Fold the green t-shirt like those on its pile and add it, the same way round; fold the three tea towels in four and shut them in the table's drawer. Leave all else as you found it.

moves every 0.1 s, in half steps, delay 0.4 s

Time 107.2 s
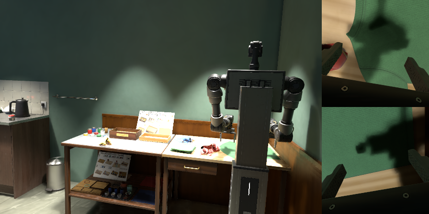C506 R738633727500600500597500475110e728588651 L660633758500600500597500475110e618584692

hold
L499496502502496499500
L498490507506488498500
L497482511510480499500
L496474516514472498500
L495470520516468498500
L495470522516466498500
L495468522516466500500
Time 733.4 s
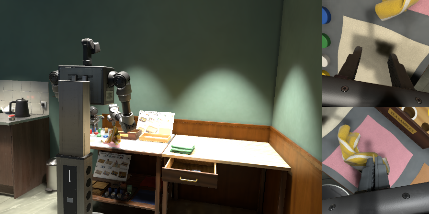C506 R391604774490581558578470555003e440587685 L343626792504597525481526405047e311588711

R498432532525506518500 L501482504508500498500
R501432529523504519500e459506484 L501482504508500498500
R503430526523504519500e455506485 L501482504510500497500
R502428524523504519500e453504485 L501480504510500497503
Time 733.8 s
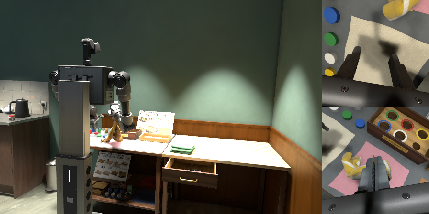C506 R389591782483569571584472546003e437587685 L343623793506595531481532407050e309588710

R504430524525504518500 L499480502508500498500
R506428523525504518500 L501480502508500498500
R509428520523502519500 L503482503508500498500
R511428518523502519500 L502482501510500497500
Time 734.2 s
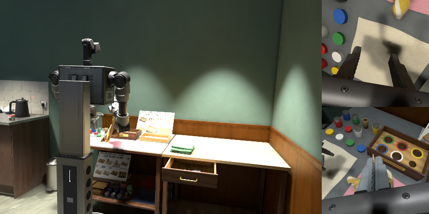C506 R389577787477553582589477540003e429588683 L343619794507593537482538409050e308589709

R512428513523502519500 L502480501509500496500
R511428512523502519500 L502480499507502496500
R515426509525500518500 L502478499507502496500
R516426506525500518500 L502480499510500497503
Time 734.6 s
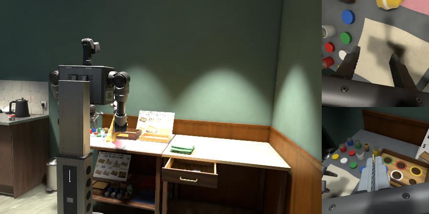C506 R391562792474535590592482534003e424588682 L343615795509590542483543412053e306589708

R518428504523500517500 L502480501510500497500
R517430502522498515500 L502480499508502498500
R513442501520498513500 L501484498505502497500
R510460499513498511500 L503488497503500497500
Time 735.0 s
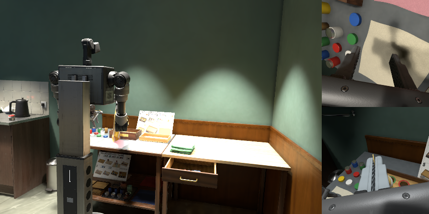C506 R393547794471516594595489531003e425588685 L343611795512587548483549414053e305589707

R506480498507500504500
L500498500502500499500
hold
R498500501 L498500501
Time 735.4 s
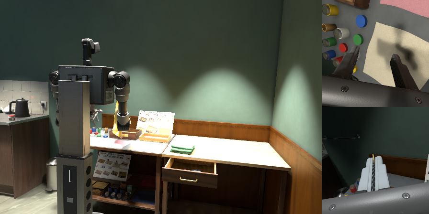C506 R396534795470499595595494530003e429587687 L344607795513584552484554417056e302589706

hold
hold
hold
hold
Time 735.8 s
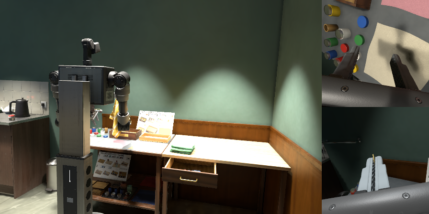C506 R397532795470497595595494530003e429587688 L344607795514584553484555418056e301590706

B500500502
B499500507
B498500514
R499498498 B497500521
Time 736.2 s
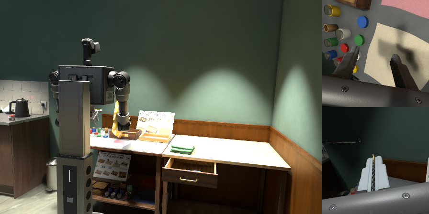C506 R397532795470497595595494530003e429587688 L344607795514584553484554418056e302590706

R498498499 B496500528
L498500499 B494500535
B493500542
B493500548
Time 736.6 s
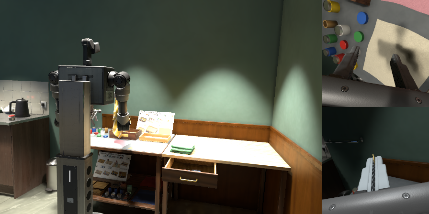C506 R393532795467497594594494533003e429587689 L340607794512584553486554417056e300590704

B492500554
R498500499 L498500501 B491500559
L498500499 B490499564
B490499569
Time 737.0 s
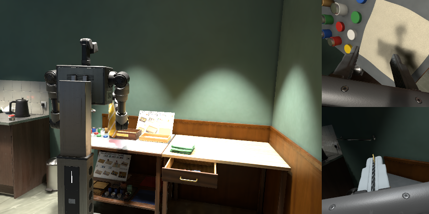C506 R377532795457497590590494543003e424587693 L324607788506584554495554416056e295590695

B489499572
B489499576
R500500500 L500498500 B488499580
B487499582
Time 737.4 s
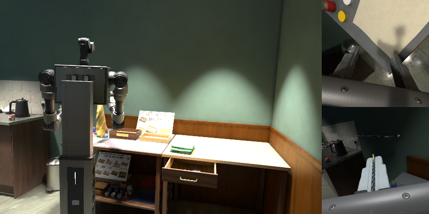C506 R350532791442497581581494558003e415587699 L300607775497584554510554417056e288590679

R499498498500498500500 B487499585
B487499587
B487499586
B487499585
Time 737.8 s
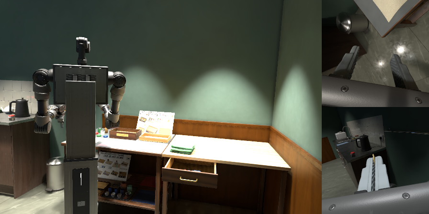C506 R318532780425497566566495575003e403587704 L273607753484584552529554421056e284590658

B487499586
B487499584
B487499585
B488499583
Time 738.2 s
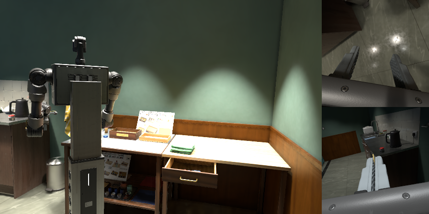C506 R287532759410497544544495590002e388587708 L250607721472584547548554431056e285590632

B488499578
B488499576
B489499572
B490499567
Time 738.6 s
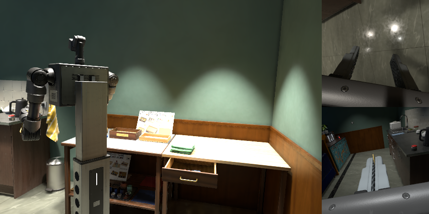C506 R262532731402497520520494598002e373587707 L236607685461584538563554445056e292590607

R501500502 B490499564
B491499557
B492499551
L501500502 B494499545
